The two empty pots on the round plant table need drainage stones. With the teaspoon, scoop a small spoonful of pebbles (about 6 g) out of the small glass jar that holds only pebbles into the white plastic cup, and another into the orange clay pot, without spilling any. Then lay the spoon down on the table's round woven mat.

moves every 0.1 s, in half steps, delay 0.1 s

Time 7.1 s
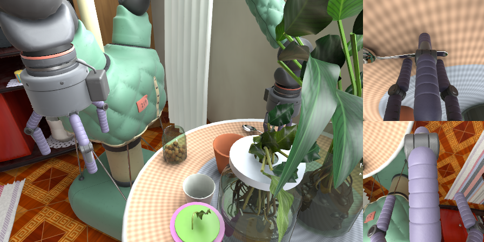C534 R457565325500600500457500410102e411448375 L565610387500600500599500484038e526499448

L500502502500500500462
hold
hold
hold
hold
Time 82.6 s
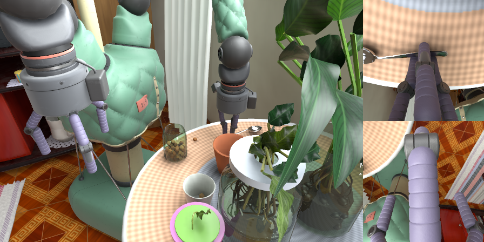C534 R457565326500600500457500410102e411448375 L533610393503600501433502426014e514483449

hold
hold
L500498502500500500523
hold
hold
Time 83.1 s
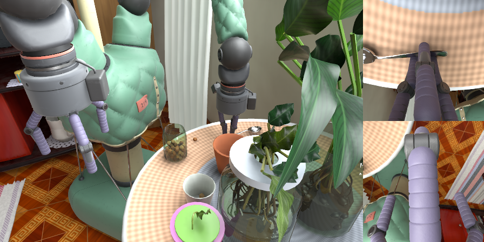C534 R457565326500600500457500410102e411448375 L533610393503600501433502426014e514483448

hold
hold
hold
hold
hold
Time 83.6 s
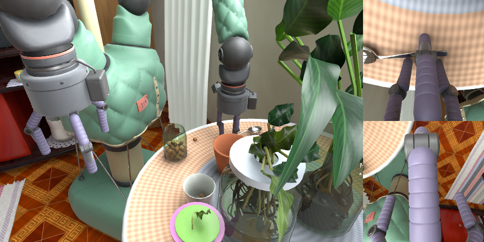C534 R457566326500600500457500410102e411448375 L533610393503600501433502426036e514483449

L497494504
L497484504
L493470503500500502500
L486456499497500504500
L468452496
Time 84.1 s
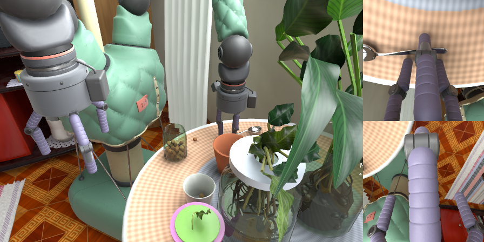C534 R457566326500600500457500410102e411448375 L533608393502600501433502426037e514482449

L442458494497500504500
L418472493
L404482491
L402492492
L410502492
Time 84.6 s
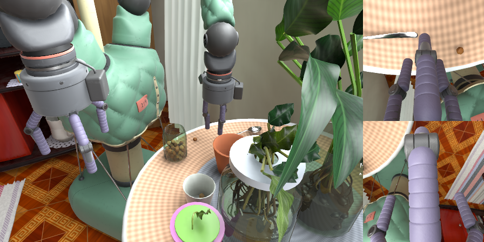C534 R457566326500600500457500410102e411448375 L520601392500600500433500426037e507475449

L428512495
L456520496
L480522500
hold
hold
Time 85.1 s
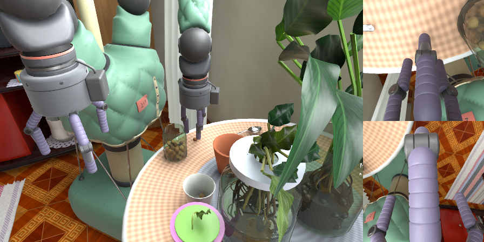C534 R457566326500600500457500410102e411448375 L507604390500600500433500426037e501474445

hold
hold
L500510502
L500522502
L500528502
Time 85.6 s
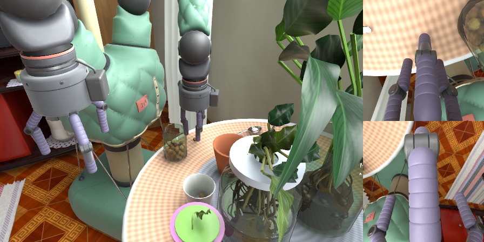C534 R457565326500600500457500410102e411448375 L507606390500600500433500426037e501476444

L500524502
hold
hold
hold
L500498502500500500463
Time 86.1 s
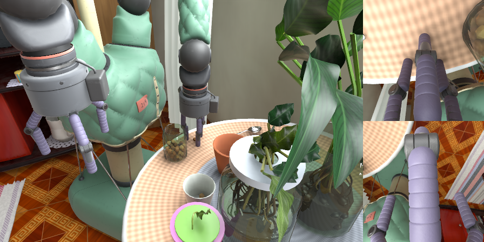C534 R457565326500600500457500410102e411448375 L507610390500600500433500426037e502479443

hold
hold
hold
hold
hold
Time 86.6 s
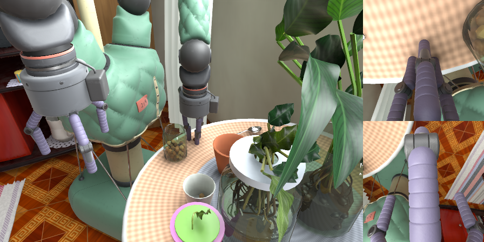C534 R457566326500600500457500410102e411448375 L507610390500600500433500426012e502479443

hold
hold
hold
L500498502500500500510
hold
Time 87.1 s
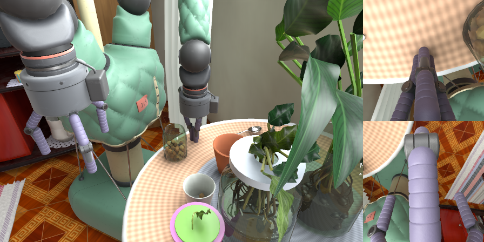C534 R457566326500600500457500410102e411448375 L507610390500600500433500426002e502479443

hold
hold
L500496502
L498490502
L498482502
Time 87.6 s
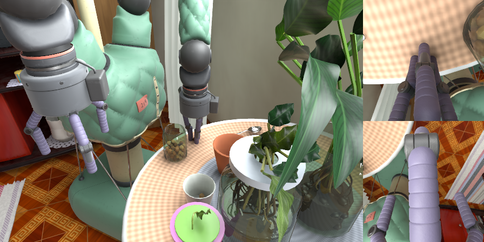C534 R457566326500600500457500410102e411448375 L507610390500600500433500426012e502479443

L500472502
L500468502
L500474502
hold
L500492502
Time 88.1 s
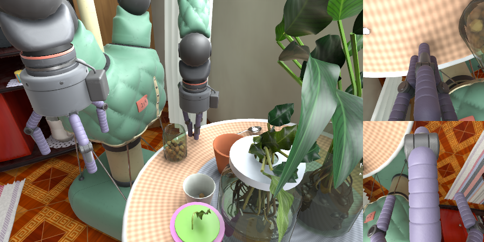C534 R457565326500600500457500410102e411448375 L507606390500600500433500426012e501476444

hold
hold
hold
hold
hold
